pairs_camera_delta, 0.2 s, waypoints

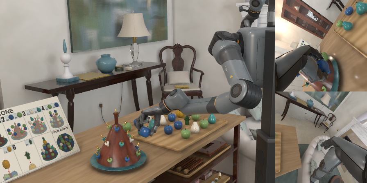R 620 -317 1865, 4 97 23, -4 -22 97, 96, tips 17 -13 122, 29 106 123, 6 107 125, -18 107 121. L 38 182 1521, -34 94 3, 80 30 -52, 43, tips 17 -15 124, 26 -75 125, 6 -75 124, -13 -42 57. Base. Camera 645, -4 -97 -23

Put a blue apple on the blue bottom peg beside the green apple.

R: position x=+0 y=+0 z=+0 | L: position x=-9 y=+7 z=-5 rotation rx=-0.7 ry=-1.3 rz=+2.0 grip=-14 thumb thumb_x=+1 thumb_y=-16 thumb_z=-2 index index_x=-1 index_y=+8 index_z=-1 middle middle_x=+0 middle_y=+8 middle_z=-2 ring ring_x=+0 ring_y=+1 ring_z=+0 | base forward=+0 left=+0 turn_left=+0.0
